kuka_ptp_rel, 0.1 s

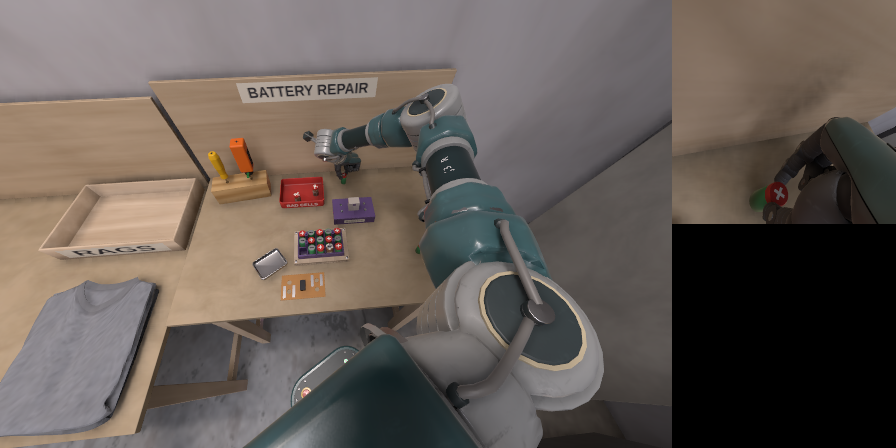R joints 88 45 -125 67 -117 65 -65, 617 -430 45, 0 1 -100, 25 -97 -1, 8, tips 15 29 124, 16 60 126, 6 44 72, -10 40 64, -21 39 58. Torso joints 802. Base. Head -35 56. Camera 113 -46 651, 46 -31 -83, -57 -82 0

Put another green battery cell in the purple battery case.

PTP_REL {A1 0.59, A2 0.27, A3 0.05, A4 0.82, A5 0.06, A6 0.75, A7 0.24}
GRIP(0.0)
SET_middle({middle_x 0.0, middle_y 0.1, middle_z -1.4})
SET_ring({ring_x 0.0, ring_y -0.1, ring_z -1.7})
SET_little({little_x 0.5, little_y 0.5, little_z -1.5})
